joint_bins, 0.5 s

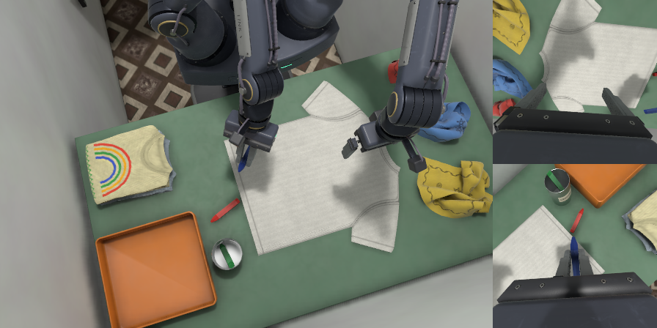R joints -75 49 -64 121 3 24 56, 429 -137 141, 37 -27 -89, -62 -79 -2, 15. L joints -15 32 -3 89 -20 65 23, 496 144 193, 0 0 -100, 0 -100 0, 110. Torso joints 495. Base. Camera 653 -196 984, -24 7 -97, 29 96 0

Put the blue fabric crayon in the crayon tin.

155 133 125 131 102 47 98 24 128 128 128 128 128 128 128 255 128 128 128 128
